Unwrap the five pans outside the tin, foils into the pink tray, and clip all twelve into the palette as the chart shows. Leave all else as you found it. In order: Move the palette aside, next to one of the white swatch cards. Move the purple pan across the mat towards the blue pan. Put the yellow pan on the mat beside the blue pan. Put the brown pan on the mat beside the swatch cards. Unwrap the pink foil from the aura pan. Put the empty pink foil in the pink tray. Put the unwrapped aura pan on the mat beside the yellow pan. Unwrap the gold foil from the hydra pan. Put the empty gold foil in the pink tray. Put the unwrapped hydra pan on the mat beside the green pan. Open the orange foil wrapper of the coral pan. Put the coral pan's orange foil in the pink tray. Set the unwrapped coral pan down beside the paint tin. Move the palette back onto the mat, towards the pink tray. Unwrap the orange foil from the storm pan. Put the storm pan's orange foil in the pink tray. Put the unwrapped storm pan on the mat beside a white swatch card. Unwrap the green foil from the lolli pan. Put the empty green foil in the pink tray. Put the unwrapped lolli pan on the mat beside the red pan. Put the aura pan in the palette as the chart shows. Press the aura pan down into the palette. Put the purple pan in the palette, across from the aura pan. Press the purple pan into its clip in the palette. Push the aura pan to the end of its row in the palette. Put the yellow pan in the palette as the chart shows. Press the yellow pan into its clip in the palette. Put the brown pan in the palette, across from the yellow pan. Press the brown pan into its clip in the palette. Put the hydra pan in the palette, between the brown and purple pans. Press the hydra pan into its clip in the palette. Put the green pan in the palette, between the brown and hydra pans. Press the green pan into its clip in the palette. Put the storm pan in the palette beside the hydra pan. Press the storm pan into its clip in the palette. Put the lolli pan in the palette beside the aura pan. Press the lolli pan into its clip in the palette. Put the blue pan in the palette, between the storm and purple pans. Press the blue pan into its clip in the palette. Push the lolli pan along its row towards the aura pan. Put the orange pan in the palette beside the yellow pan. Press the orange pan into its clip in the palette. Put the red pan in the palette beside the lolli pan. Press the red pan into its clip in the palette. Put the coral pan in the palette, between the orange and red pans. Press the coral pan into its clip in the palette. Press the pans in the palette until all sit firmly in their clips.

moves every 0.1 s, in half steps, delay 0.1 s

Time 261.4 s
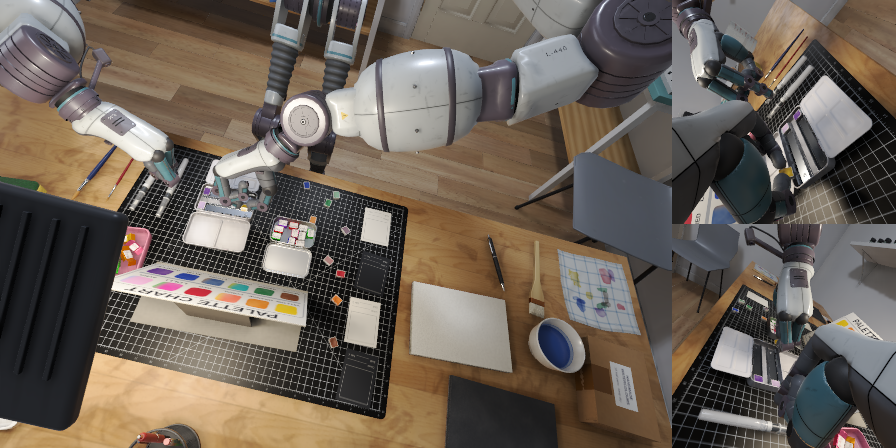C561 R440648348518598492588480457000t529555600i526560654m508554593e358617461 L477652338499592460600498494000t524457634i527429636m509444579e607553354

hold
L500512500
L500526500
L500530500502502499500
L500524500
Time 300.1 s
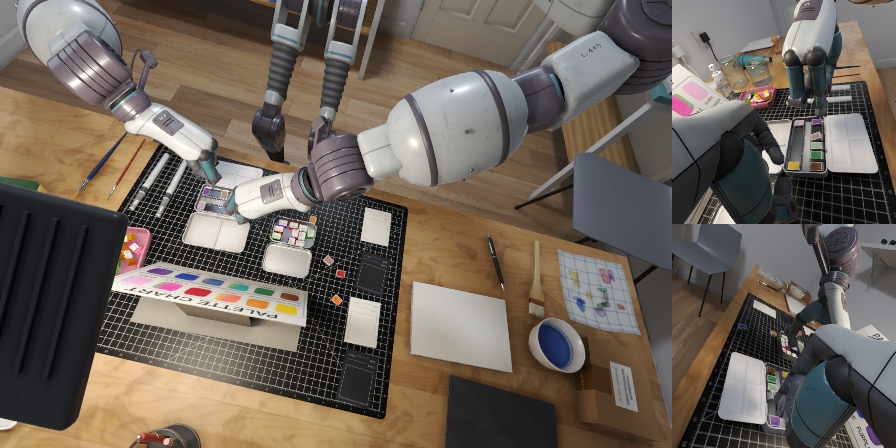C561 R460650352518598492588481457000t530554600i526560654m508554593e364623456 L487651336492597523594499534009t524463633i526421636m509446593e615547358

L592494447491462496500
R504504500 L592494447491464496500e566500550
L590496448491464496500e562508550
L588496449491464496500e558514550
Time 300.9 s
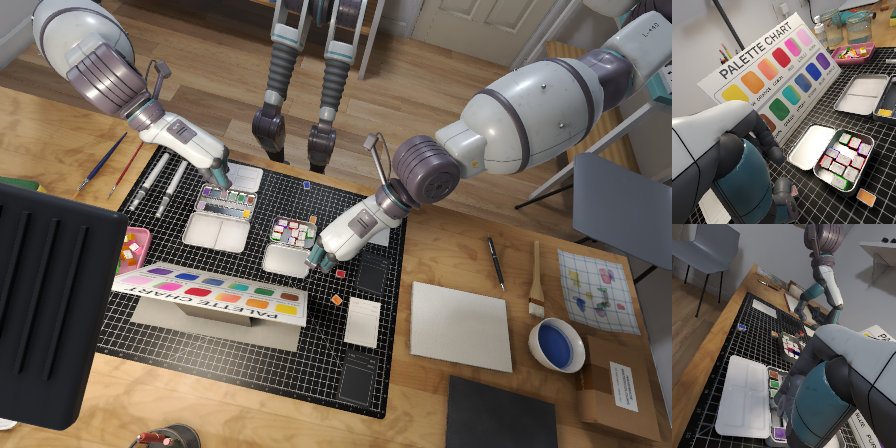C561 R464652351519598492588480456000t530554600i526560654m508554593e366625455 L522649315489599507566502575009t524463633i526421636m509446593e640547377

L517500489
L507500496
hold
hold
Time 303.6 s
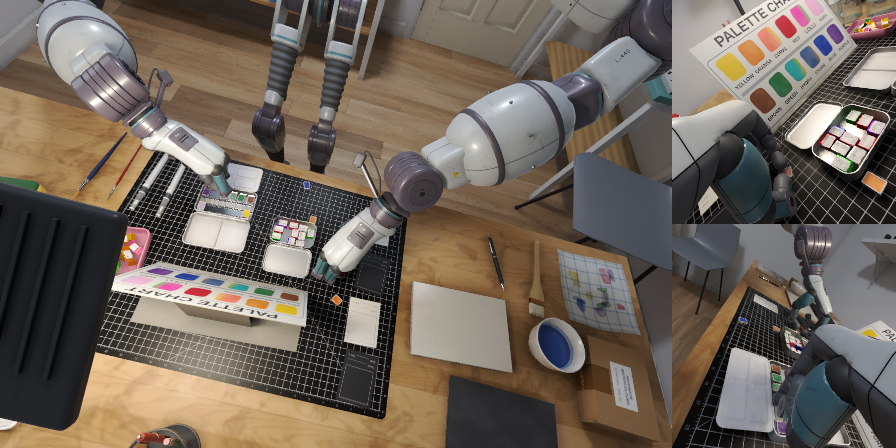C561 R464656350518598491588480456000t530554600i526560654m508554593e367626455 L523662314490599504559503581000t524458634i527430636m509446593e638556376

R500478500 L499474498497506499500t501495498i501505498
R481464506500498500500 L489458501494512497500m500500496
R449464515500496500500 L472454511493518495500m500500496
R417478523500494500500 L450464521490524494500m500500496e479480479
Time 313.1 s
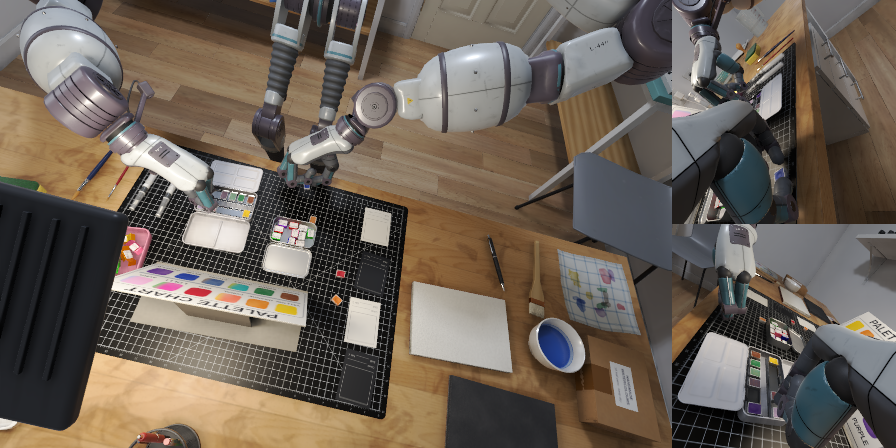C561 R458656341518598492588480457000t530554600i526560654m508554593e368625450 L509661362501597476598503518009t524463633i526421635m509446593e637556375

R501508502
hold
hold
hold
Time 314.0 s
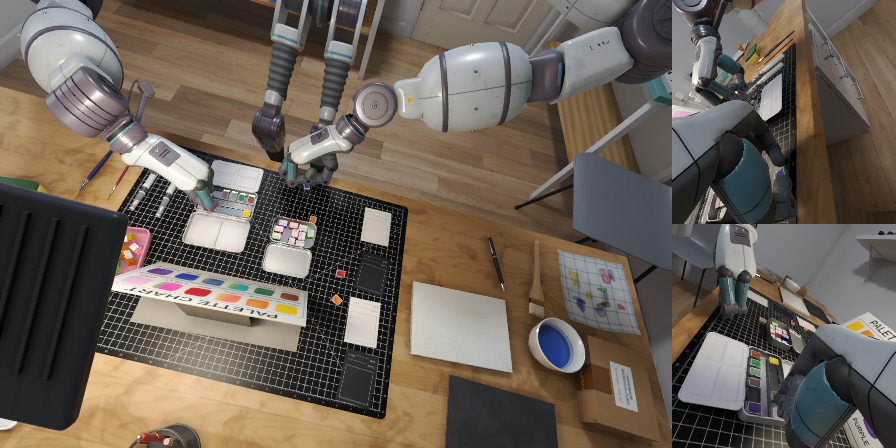C561 R458656341519598492588479457000t530554600i526560654m508554593e368625450 L509661362501597476598503518003t524459633i527425635m509446593e637556375

Lt500497500i500505500
Lt500497500i500505500
Lt500500499i500501499
Lt501498498i501503498m500500497
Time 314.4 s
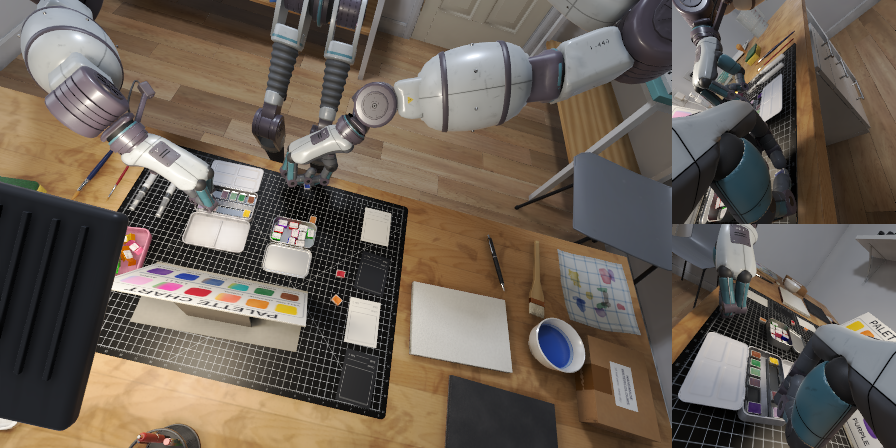C561 R458656341519598492588479457000t530554600i526560654m508554593e368625450 L509661362501597476598503518000t524458634i527429636m509446593e637556375

Lt501497497i501503497m500501496
R498498501 L499490498503502501500t501495498i501504498
R498480501 L498470496505502502500m500500496
R487462509 L486458492512504500500m500500496
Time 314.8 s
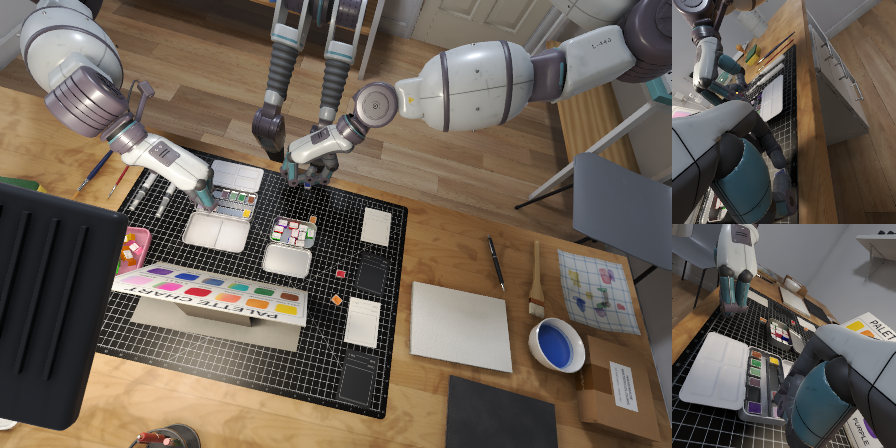C561 R458656341519598492588480457000t530554600i526560654m508554593e368625450 L509660362501597477598504517000t524458633i527429635m509447589e637556375

R469452526500496500500 L464458488521506500500m500500496e465450465
R450456541500494500500 L436470483528510501500m500500496e429444438
R438464548500494500500 L417486477532510500500e393430418
R439470547500494500500 L413496475532510500500m500500496
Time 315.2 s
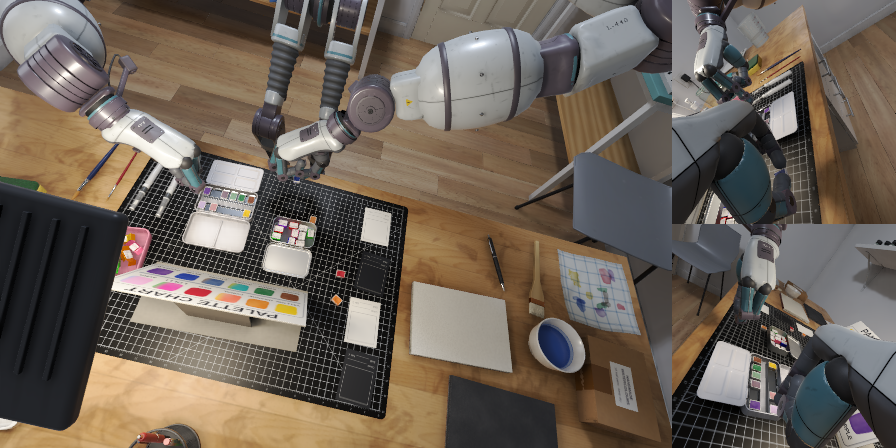C561 R451647347518598492589480459000t530554600i526560654m508554593e362620453 L500653360499600492599502512000t524458633i527429635m509446584e630546368

R453480535502494499500 L429500480525508500500
R471486523 L448498485519506501500m500499497
R482490517 L461500487514504501500e413446466
R484490516500498500500 L462500485514504501500e436480476
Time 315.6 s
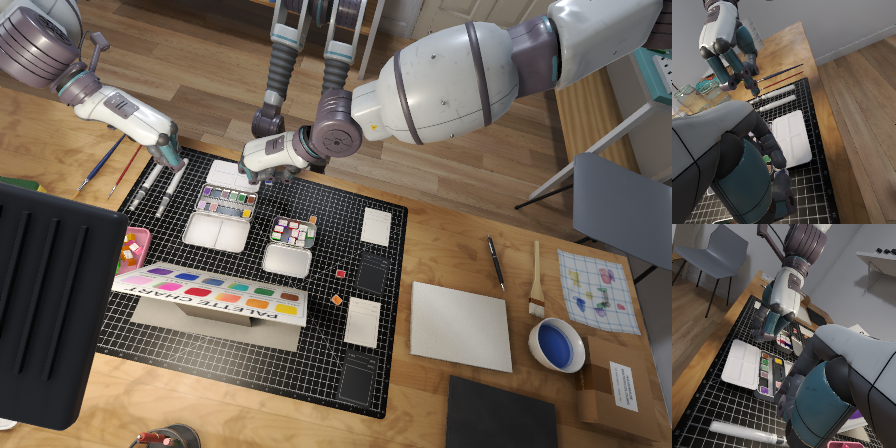C561 R442643354519598493590480462000t530554600i526560654m508554593e355614461 L487653357500600509600500507000t524458633i527429635m509446580e606530354

R479492516500496500500 L460504486513504499500m500499499
R479490516 L445504483521506500500
R479490516 L428506481528508501500
R486492512 L419504478530508501500
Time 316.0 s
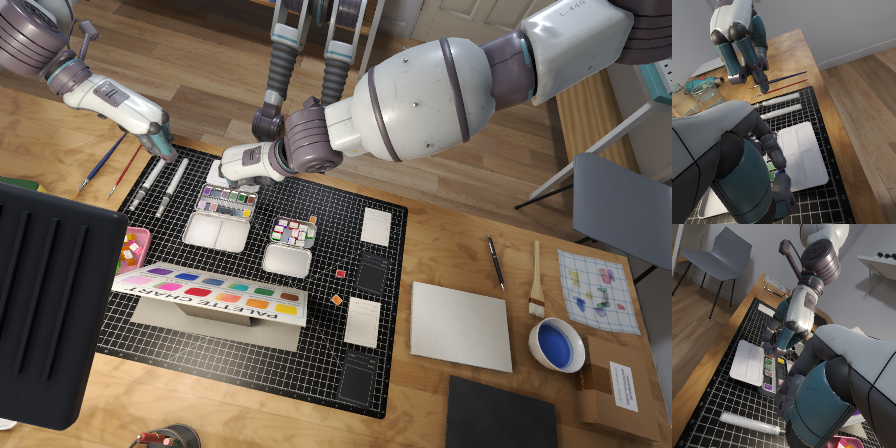C561 R438641357519598493591480463000t530554600i526560654m508554593e353611465 L477653355501598521600499503000t524458633i527429635m509445579e598534350

R491498505500498500500 L419502478529508502500e445592483
R496500502 L431502483524508503500e444570485
L450502489519506501500
L471502493512502500500
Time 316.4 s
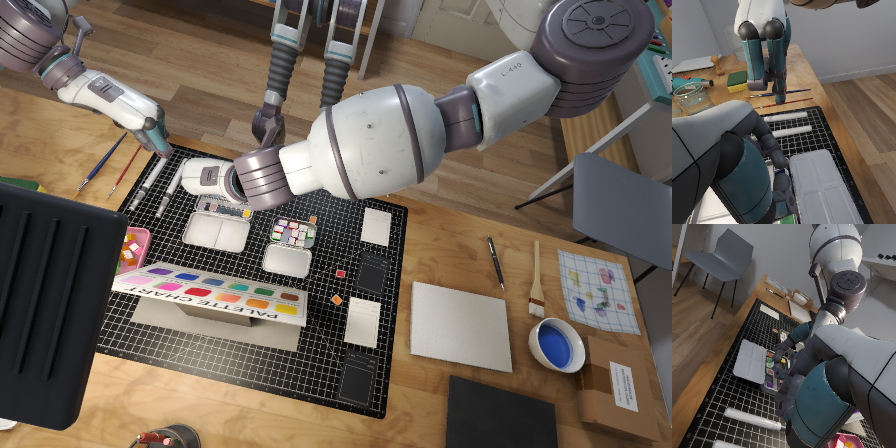C561 R436640358519598493591480464000t530554600i526560654m508554593e351610467 L461653352502592540600499496000t524458633i527429635m509444579e588554346

hold
hold
L500500500498500501500
hold
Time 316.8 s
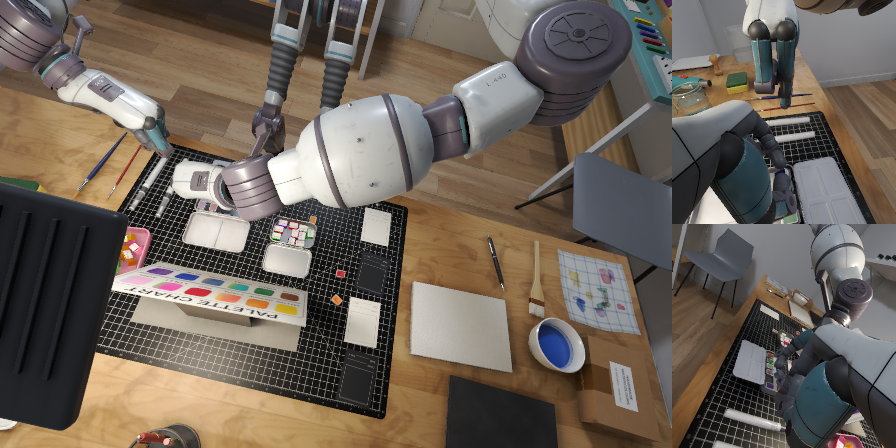C561 R437640358519598493591480464000t530554600i526560654m508554593e351610467 L459653351502590543600500496000t524458633i527429635m509444579e584558346

L500508500
L502522504500502500500
L505530504
L504526503500502500500
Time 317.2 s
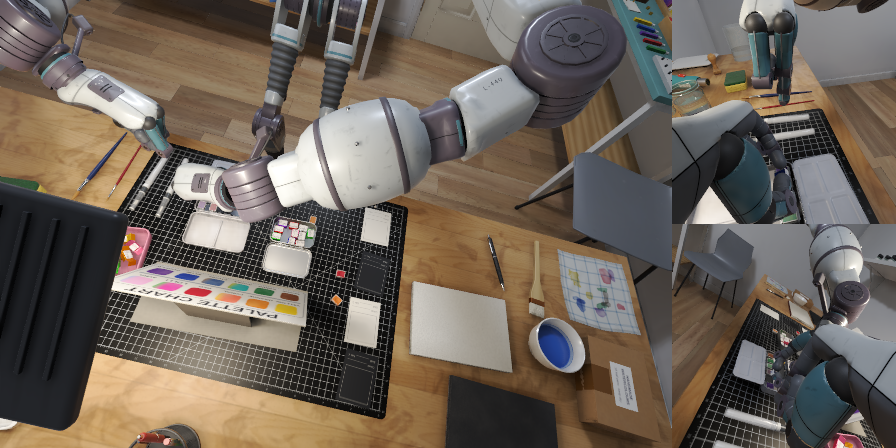C561 R437640358519598493591480464000t530554600i526560654m508554593e351610467 L459656352502590543600500495000t524458633i527429635m509444579e584559346

L503518501
hold
hold
hold
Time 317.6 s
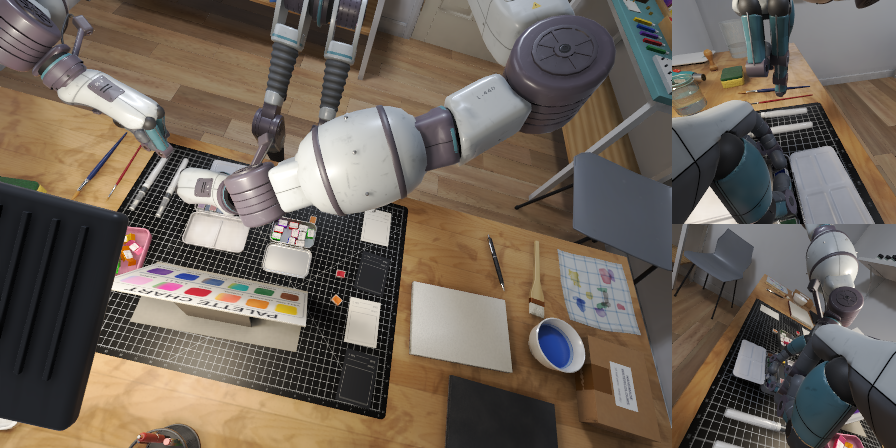C561 R437640358519598493591480464000t530554600i526560654m508554593e351610467 L460659352503590543600500494000t524458633i527429635m509444579e584562346

hold
Lt500498499i500502499
Lt500501500i500499500
hold
Lt500501500
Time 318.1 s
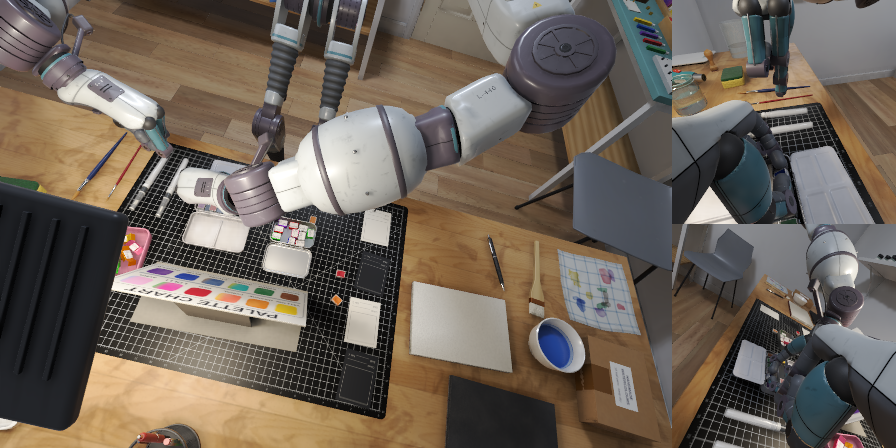C561 R437640358519598493591480464000t530554600i526560654m508554593e351610467 L460659352503590542600500494001t524458633i527429635m509444579e584562346

Lt500503500i499496500m500501504
Lt500506500i499493500m500501508
Lt500504500m500502509
Lm500500508
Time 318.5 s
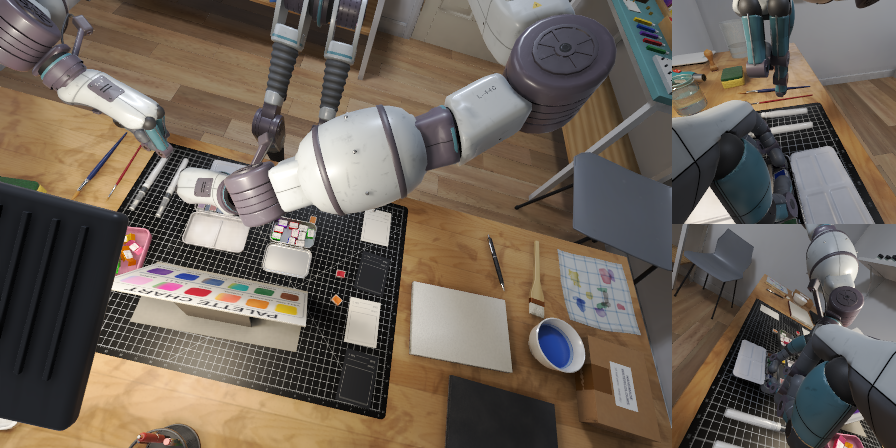C561 R437640358519598493591480464000t530554600i526560654m508554593e351610467 L460659352503591542600500494007t524462633i527423635m509446584e584562346

Lm500500506
Lm500499504
L500488500e499484498
L500470500498496501500m500500501
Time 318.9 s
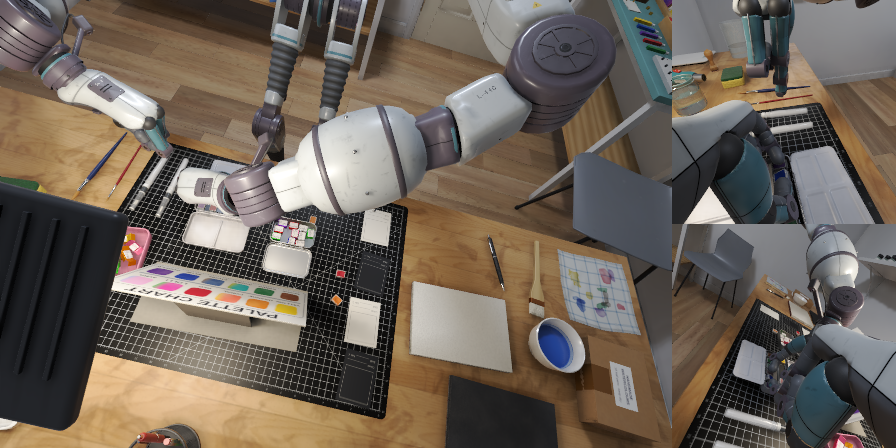C561 R437640358519598493591480464000t530554600i526560654m508554593e351610467 L460659352503590543600500494009t524463633i526421635m509446592e584562346

L507446492496490500500
L522434486496486500500e540440506
R512504498500502500500 L533418473494480501500e554424511
R530514493500504500500 L543412467494476501500e563416518
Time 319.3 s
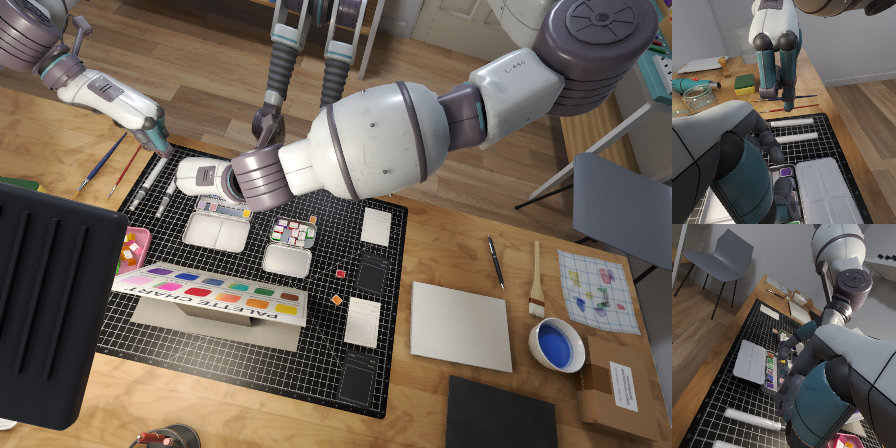C561 R437640358519598493591480464000t530554600i526560654m508554593e351609467 L462648349499592540600500502009t524463633i526421635m509446593e588553346

R551526485501508502500 L555418456491472500500
R567532481501510502500 L566432445490472499500
R575538479500510500500e534538467 L576458440492472498500e567442534
R573538478500510500500 L582482434492472498500e562458534
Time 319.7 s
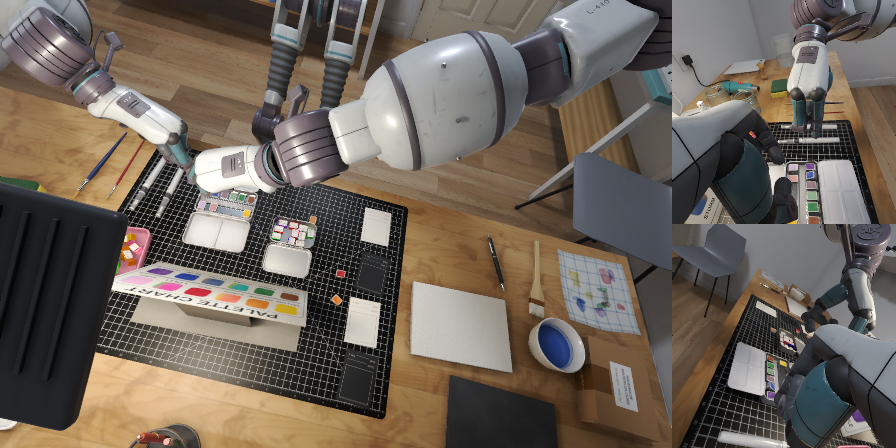C561 R448645355518598493589480459000t530554600i526560654m508554593e356615463 L474633339492594533598501522009t524463633i526421635m509446593e602537351

R558534482 L585498430492472498500e554468532
R542528488 L587500429491472496500e554474532
R525520495e512514493 L587502429491474496500e561502535
Re506504499 L585498430491474496500e565520539
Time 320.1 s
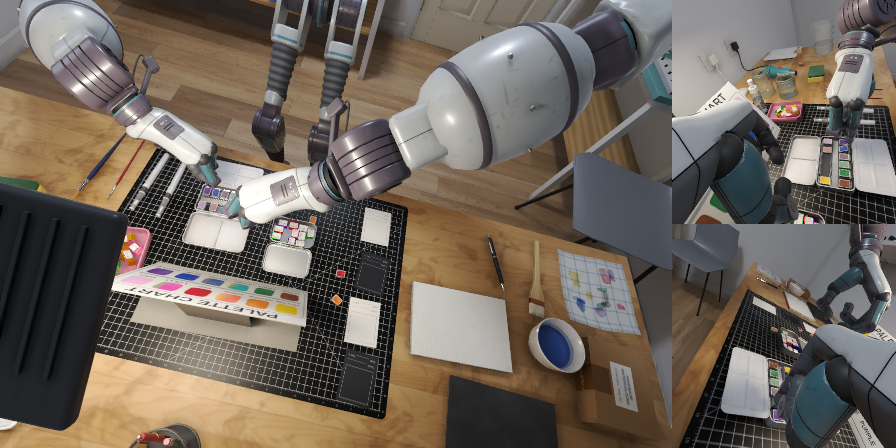C561 R459652352518598492587481455000t530554600i526560654m508554593e362622458 L491632325488596525591501541009t524463633i526421635m509446593e615530359

L586502432491472496500e560522538
L585500430491472496500e555518538
L585502430491474496500
L583506431491474496500
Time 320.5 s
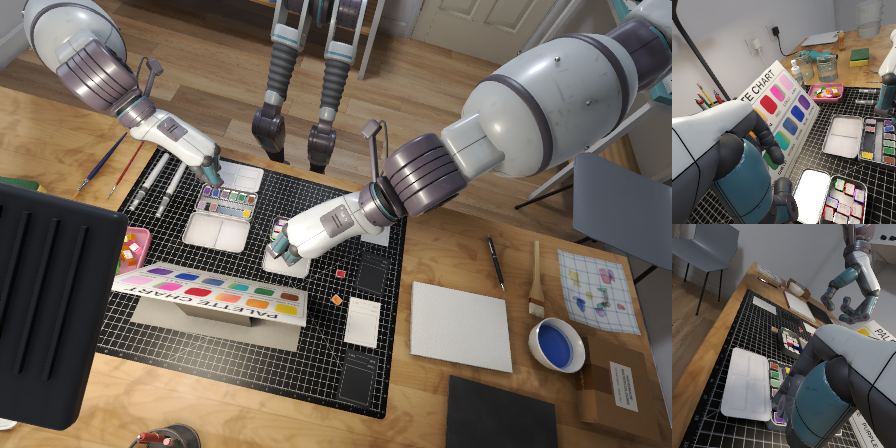C561 R459652352518598492587480455000t530554600i526560654m508554593e363623457 L508632310486598517582502558009t524463633i526421635m509446593e627534367

L577526437490472494500e529518523
L568550444492472493500
L556566453492474493500
L544566464494478494500
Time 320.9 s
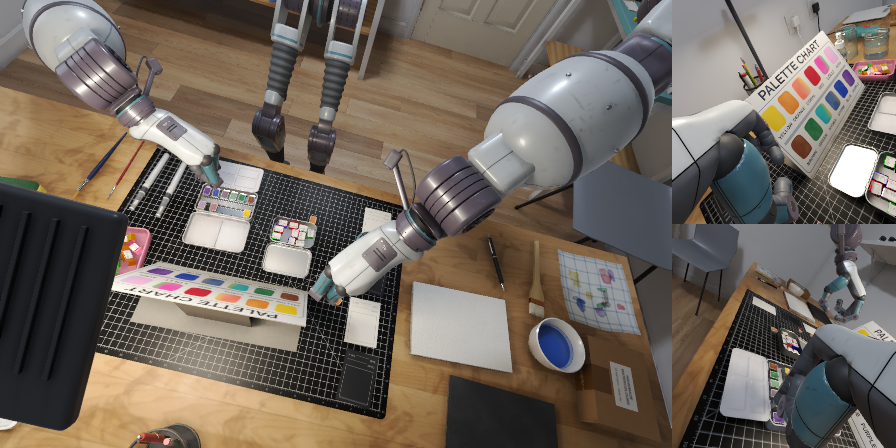C561 R459652352518598492587480455000t530554600i526560654m508554593e363622457 L523638297487599509569503572009t524463633i526421635m509446593e634537371

L531554474495484496500
L520538482495488496500
L511522491
L504508495
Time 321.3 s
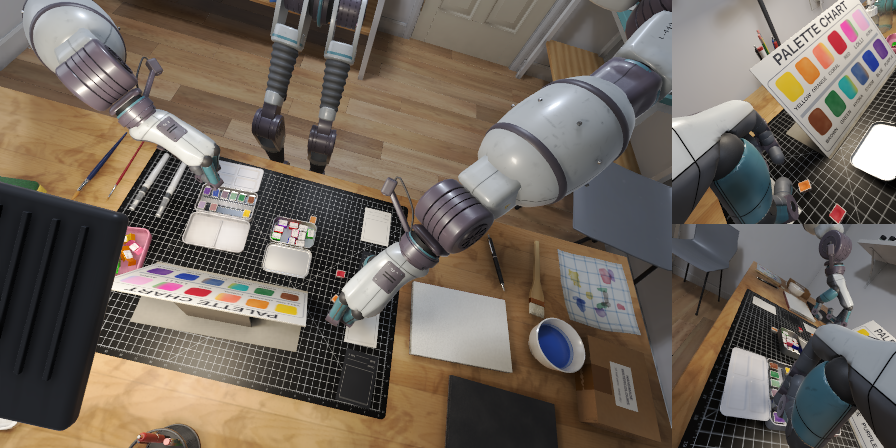C561 R459652352518598492587480455000t530554600i526560654m508554593e363622457 L529649291489599505561503580009t524463633i526421635m509446593e633542371

hold
L500502500
hold
hold
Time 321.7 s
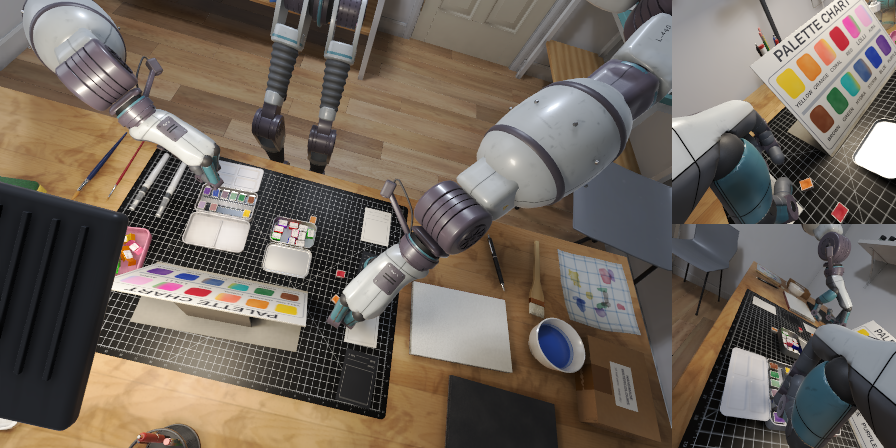C561 R459652352518598492587480455000t530554600i526560654m508554593e363622457 L530649291489599504560503580009t524463633i526421635m509446593e633543371

hold
hold
hold
hold
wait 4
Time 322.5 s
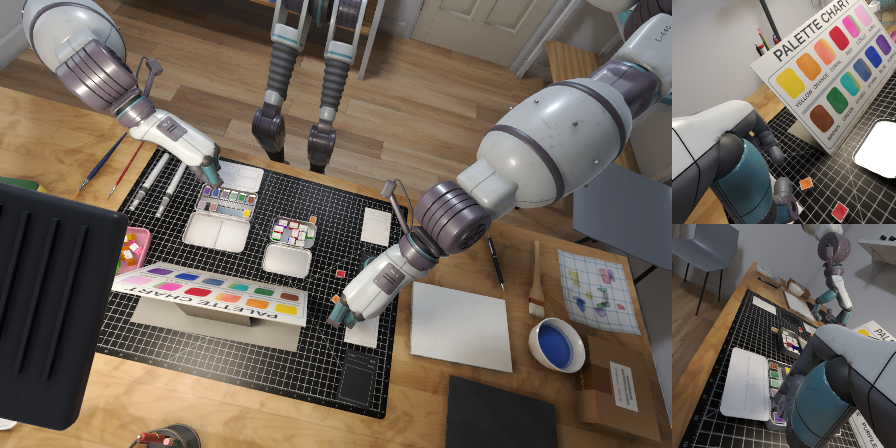C561 R459652352518598492587480455000t530554600i526560654m508554593e363622457 L530649291489599504561503580009t524463633i526421635m509446593e633543371

hold
hold
hold
hold
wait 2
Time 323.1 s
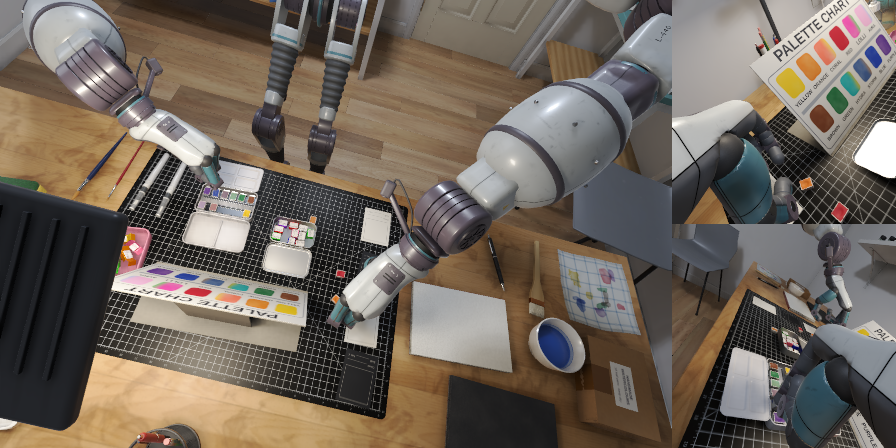C561 R459652352518598492587480455000t530554600i526560654m508554593e363622457 L530649291489599504560503580009t524463633i526421635m509446593e633543371

hold
hold
hold
hold
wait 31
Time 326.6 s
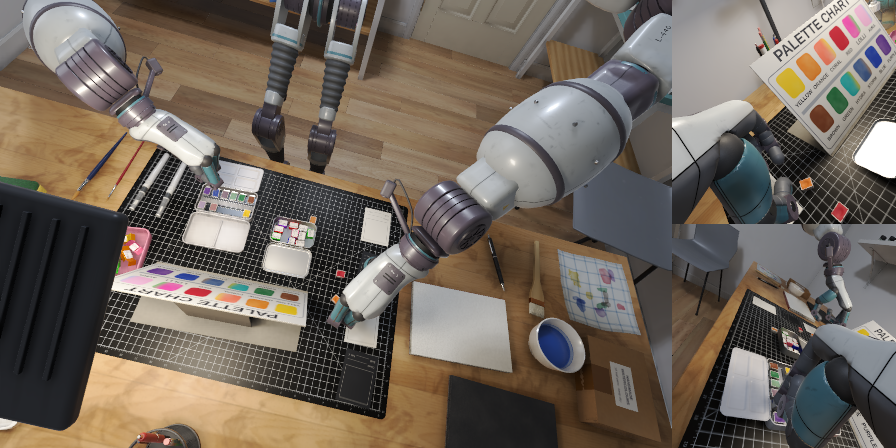C561 R459652352518598492587480455000t530554600i526560654m508554593e363622457 L530649291489599504561503580009t524463633i526421635m509446593e633543371

hold
hold
R501506497 L496516505500498500500
R500510496499502498500 L492532507
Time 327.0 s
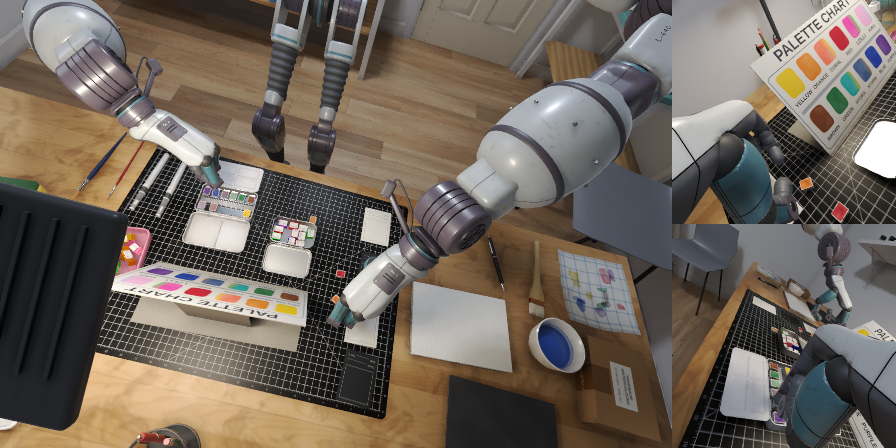C561 R459652352518598492587480455000t530554600i526560654m508554593e363622457 L530649291489599504561503580009t524463633i526421635m509446593e633543371

R500514496 L489548509e487524489
R499512498 L490550508e488526491
R499508498 L492544507e493528495
R499508498 L496534505499498498500e493524495
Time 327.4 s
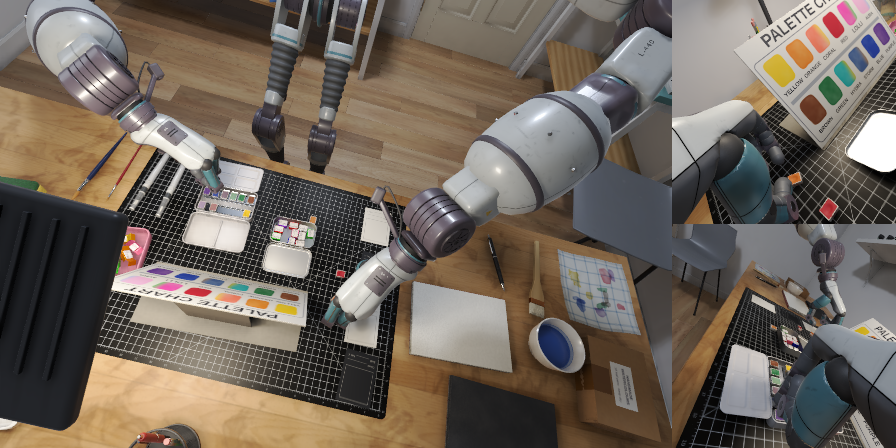C561 R459655351519598491587479455000t530554600i526560654m508554593e364623458 L528657293489599504560503580009t524463633i526421635m509446593e631547369

R499510498 Le496510497
R501510497 L499506498498500501500
R499506498
R499506498 L501500502500500500500
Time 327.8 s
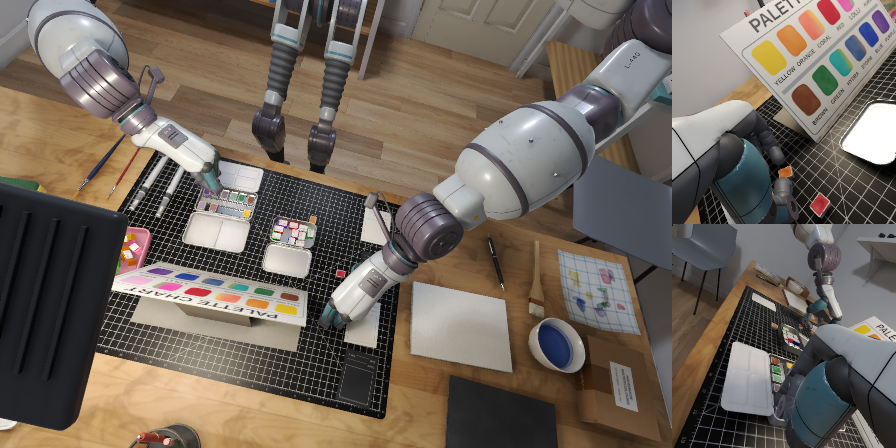C561 R459656351519598491587479455000t530554600i526560654m508554593e364624458 L527662293490599504559503580009t524463633i526421635m509446593e631550369

R499508498
hold
R500506500501500502500
hold
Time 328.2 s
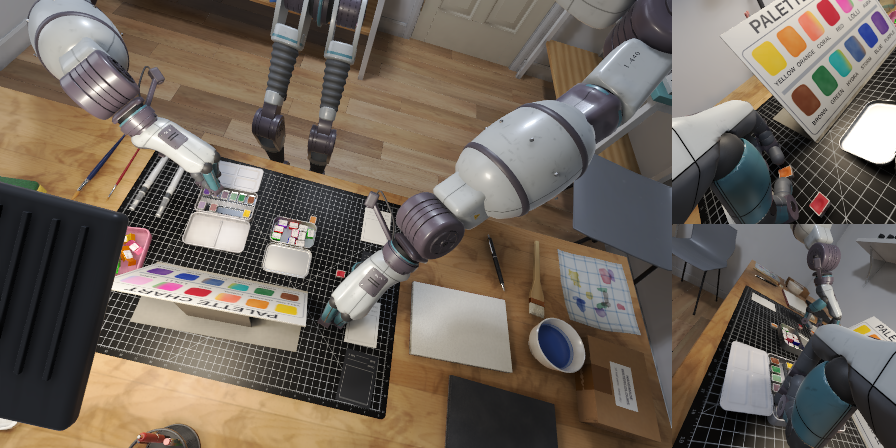C561 R459656351519598491587479455000t530554600i526559654m508554593e364624458 L527662293490599504559503580009t524463633i526421635m509446593e631550369

hold
hold
hold
hold
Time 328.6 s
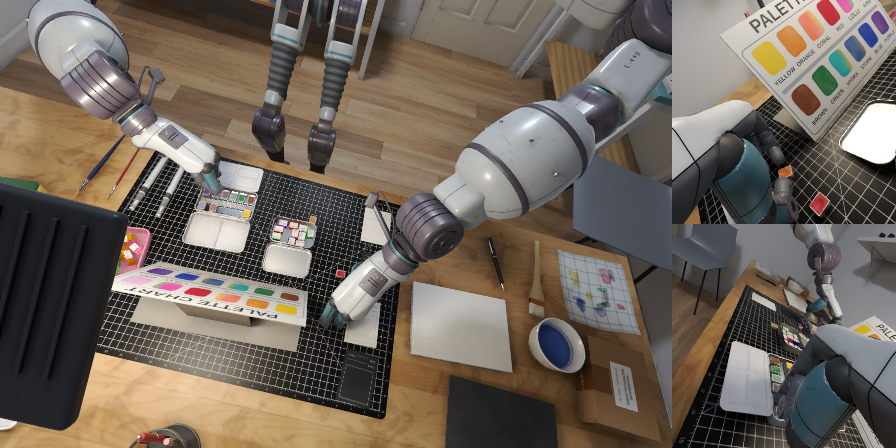C561 R459656351519598491587480455000t530554600i526560654m508554593e364624458 L527662293490599504559503580009t524463633i526421635m509446593e631550369

R502492495
R505480488500498500500
R515480473498496501500
R522494461499494503500
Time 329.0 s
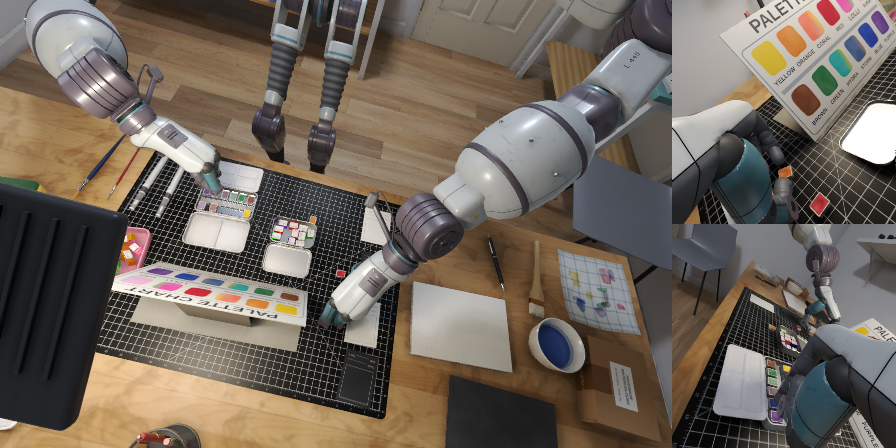C561 R460654349519598491587480456000t530554600i526560654m508554593e365624456 L527662293490599504559503580009t524463633i526421635m509446593e631550369

R526508456501494502500 L502502499
R522514458
R513522474500498500500
R504524491
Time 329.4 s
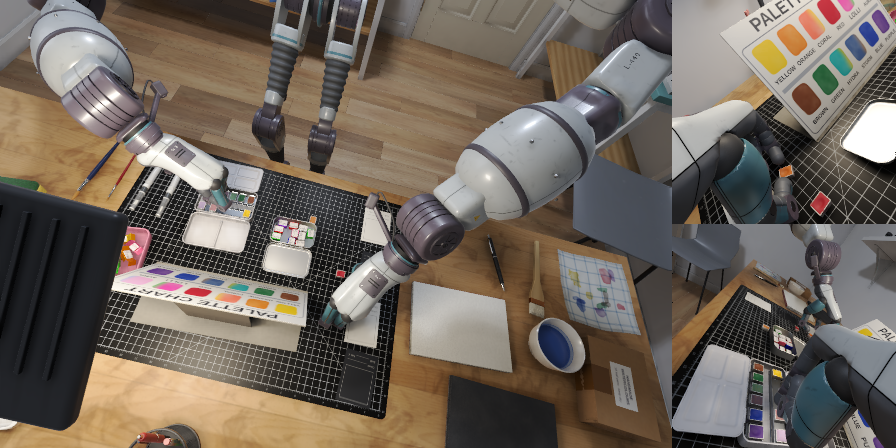C561 R465655340518598493589481458000t530554600i526560654m508554593e370625447 L528662293490599504559503580009t524463633i526421635m509446593e631550369

R500518500
hold
hold
hold
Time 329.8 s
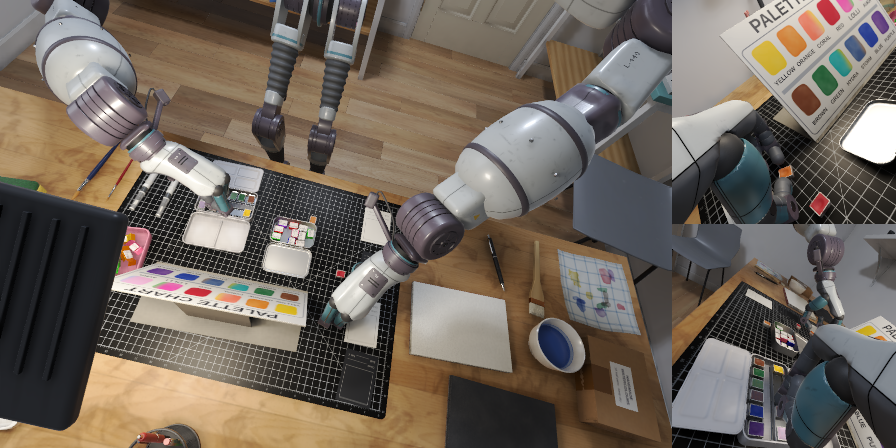C561 R465658340518598492589480459000t530554600i526560654m508554593e372627446 L527662293490599504559503580009t524463633i526421635m509446593e631550369

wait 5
R498502501
hold
R496502502
R496502500
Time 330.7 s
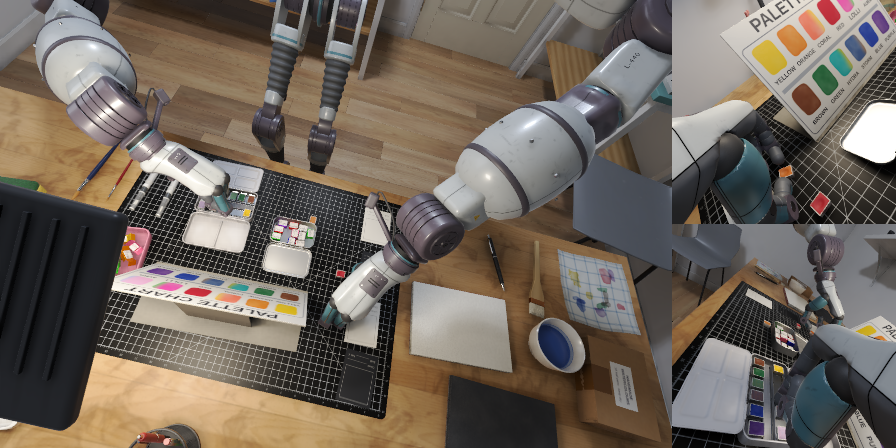C561 R465658340518598492589480459000t530554600i526560654m508554593e372627446 L528662293490599504559503580009t524463633i526421635m509446593e631550369

R494502501
R494502501
R494502501
R496500500
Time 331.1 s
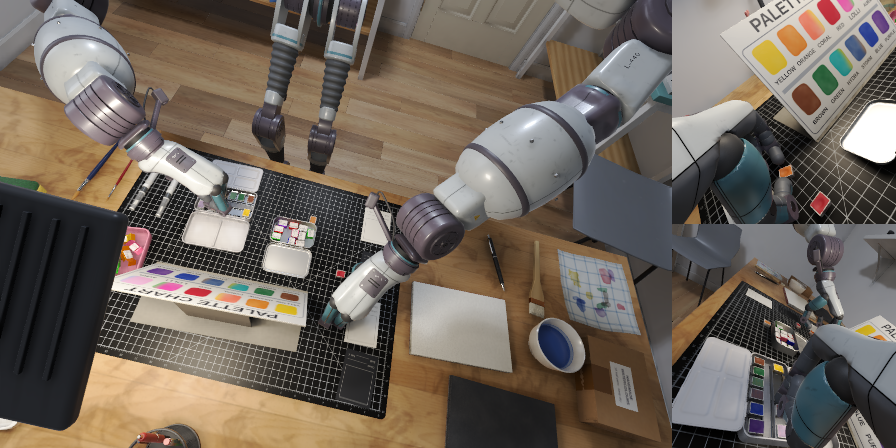C561 R464658340518598492589480459000t530554600i526560654m508554593e371626447 L528662293490599504559503580009t524463633i526421635m509446593e631550369

R496502500
hold
R497500499
hold
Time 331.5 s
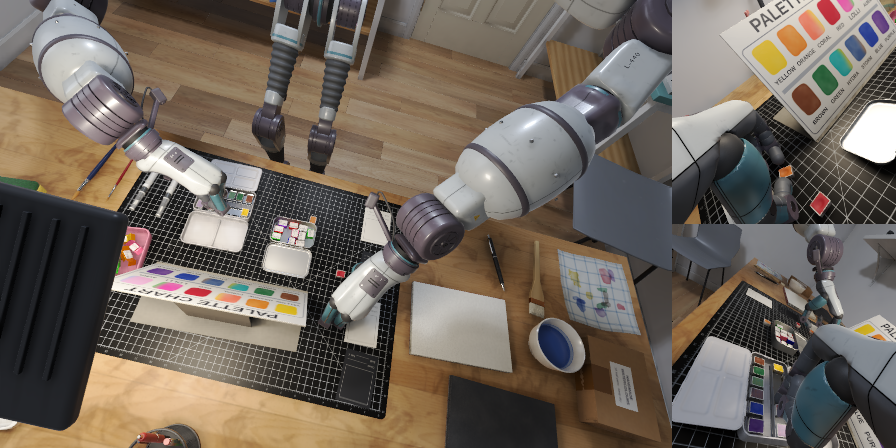C561 R463658340518598492589480459000t530554600i526560654m508554593e371626447 L528662293490599504559503580009t524463633i526421635m509446593e631550369

R498502501i500499499
hold
hold
hold
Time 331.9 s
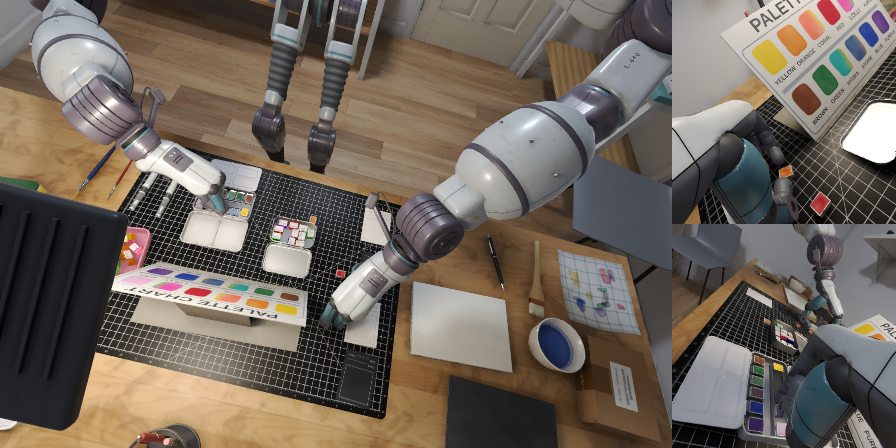C561 R463658341518598492589480459000t530554600i526560654m508554593e370626447 L527662293490599504559503580009t524463633i526421635m509446593e631550369

Ri500501500
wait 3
Li500501500
Ri500502500 Lt500496500i500504500
Lt500495500i500505500
Li500505500
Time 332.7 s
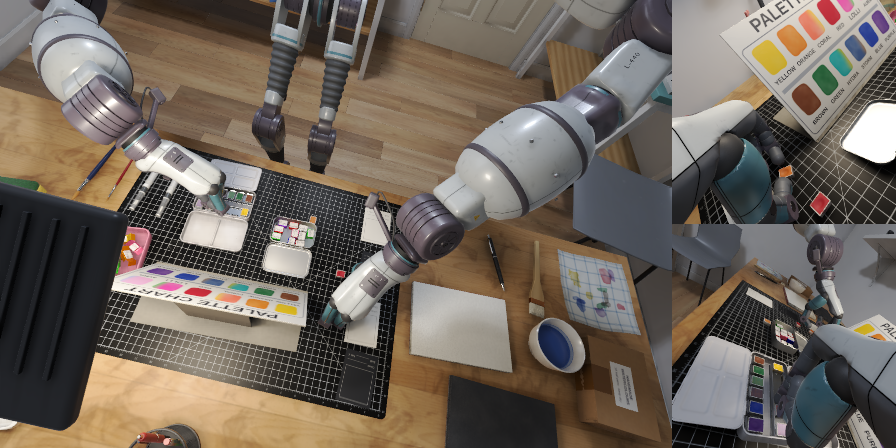C561 R463658341518598492589480459000t530554600i526560653m508554593e370626447 L528662293490599504559503580008t524462633i526422635m509446593e631550369

Lt500497500i501505500
Ri499502500 Lt500498500i501505500
Ri499503500 Lt500497500i501505500
Lt500501500i500501500
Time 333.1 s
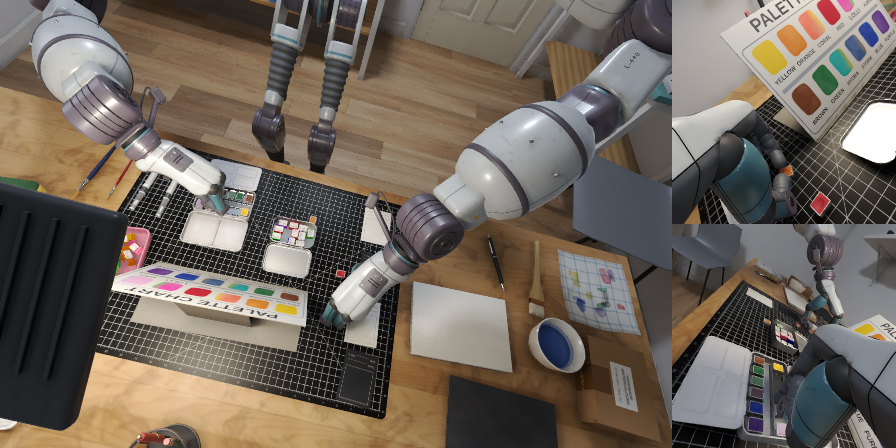C561 R463658341518598492589480459000t530554600i526560654m508554593e370626447 L527662293490599504559503580000t524458633i527428636m509446593e631550369

Lt500499499i500502498m500500499
Lt500497498i500504497m500501496
R502500499i499503500 L500500500
R504490498i499504501 L500486500500502500500t501495498m500500496
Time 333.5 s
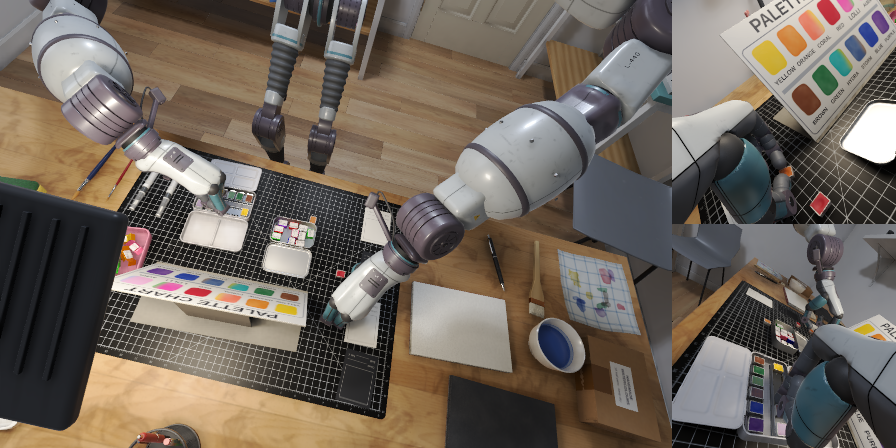C561 R463658341518598492589480459000t530554600i526560654m508554593e370626447 L527662293490599504559503580000t524458633i527429635m509446591e631550369

R506476499 L499468498499504498500m500500496
R487466505500498500500i500502501 L494442501496508497500i501504498m500500496
R460470515500496500500i500501500 L489426509497512495500m500500496e504450503
R433474523500494500500i500499500 L482410512496518493500e505444504
